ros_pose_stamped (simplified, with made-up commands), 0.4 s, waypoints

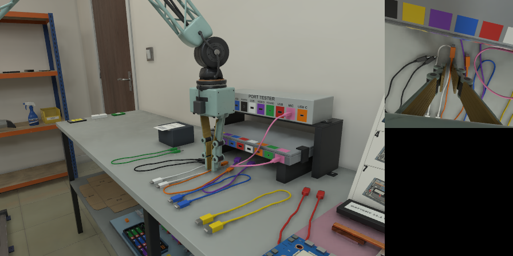R 776 -312 23, -1 0 -100, 6 -100 0, 16. Camera 267 -918 343, 56 79 -25, 81 -59 -4
pose: {position: {x: 0.7756, y: -0.3117, z: 0.0235}, orientation: {x: 0.999, y: 0.032, z: -0.003, w: 0.001}}
gripper: {position: 0.0163}

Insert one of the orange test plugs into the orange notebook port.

pose: {position: {x: 0.7806, y: -0.3133, z: 0.0412}, orientation: {x: 0.999, y: 0.033, z: 0.001, w: -0.001}}
gripper: {position: 0.0213}
